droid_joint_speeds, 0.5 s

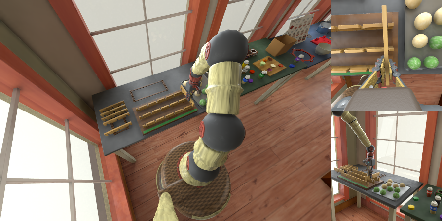R joints 28 16 35 94 0 35 -31, 507 -249 912, 0 1 -100, 4 -100 -1, 9. Torso joints 251. Base. Camera 39 162 1726, 46 -20 -87, -39 -92 0

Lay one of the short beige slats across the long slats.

[0.01, 0.09, 0.05, -0.03, 0.00, -0.10, -0.01, 1.00, 0.000, 0.000, 0.000, 0.000]
